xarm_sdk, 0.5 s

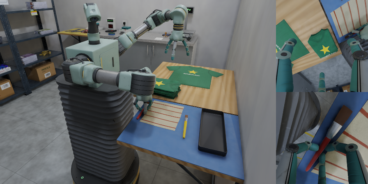R 324 6 0, 0 0 -100, 100 -2 0, 19, tips 0 -18 133, 15 9 133, -15 9 133. L 436 273 292, 0 0 -100, 0 -100 0, 142, tips 0 82 147, 71 -41 147, -71 -41 147. Base. Camera 637 -854 628, -33 81 -48, 93 38 0
right.set_servo_cartesian([324.4, 6.0, -0.4, -180.0, 0.0, 88.7])
right.set_gripper_position(113)
right.move_thumb(0.0, -17.9, 132.9)
right.move_index(14.7, 8.9, 132.8)
right.move_middle(-14.8, 9.0, 132.8)
left.set_servo_cartesian([435.9, 273.0, 292.4, -180.0, 0.1, 0.0])
left.set_gripper_position(850)
left.move_thumb(0.0, 82.0, 146.6)
left.move_index(71.1, -41.0, 146.5)
left.move_middle(-71.1, -41.0, 146.5)
base.move(0.0, 0.0, 0.0)

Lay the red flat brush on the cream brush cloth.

right.set_servo_cartesian([324.5, 6.2, -1.8, -180.0, 0.0, 88.7])
right.set_gripper_position(8)
right.move_thumb(0.0, -15.8, 130.8)
right.move_index(11.3, 6.6, 129.9)
right.move_middle(-11.3, 5.6, 129.9)
left.set_servo_cartesian([435.9, 273.1, 292.4, -180.0, 0.1, 0.0])
base.move(0.0, -0.1, 0.0)
